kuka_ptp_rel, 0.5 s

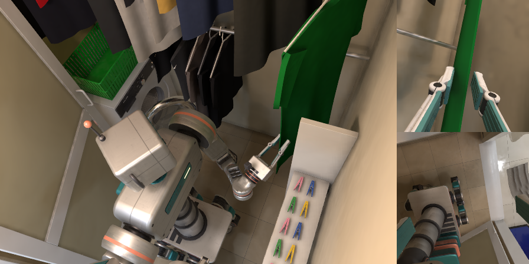R joints -8 133 44 121 -73 109 -164, 340 -289 1249, 0 0 -100, 0 -100 0, 144. L joints 12 8 -36 132 -68 -111 76, 422 359 1195, 36 85 37, 92 -40 1, 28. Torso joints 315. Camera 552 -280 2381, -35 40 -85, 89 42 -17

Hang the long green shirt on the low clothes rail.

R: PTP_REL {A1 4.93, A2 0.57, A3 -2.24, A4 0.98, A5 1.90, A6 -1.01, A7 -0.42}
L: PTP_REL {A1 -1.72, A2 -4.83, A3 2.76, A4 1.25, A5 -6.66, A6 7.78, A7 -2.70}
L: GRIP(18.8)
SET_torso({t1 -46.9})
